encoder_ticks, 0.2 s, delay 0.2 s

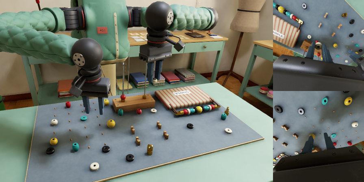R joints 96 47 -95 91 -80 91 -106, 843 -284 114, -10 7 -99, -50 -86 -1, 37. L joints 97 18 -86 82 -85 96 -103, 852 -64 205, 0 0 -100, 22 -98 0, 24. Torso joints 566. Camera 1409 -410 500, -79 39 -48, 43 90 4
3140,2584,969,3083,1138,3078,841,37,3150,2248,1068,2979,1080,3145,878,24,566

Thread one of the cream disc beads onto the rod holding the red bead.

3121,2598,960,3036,1078,3049,768,37,3171,2238,1095,3078,1115,3164,939,22,568
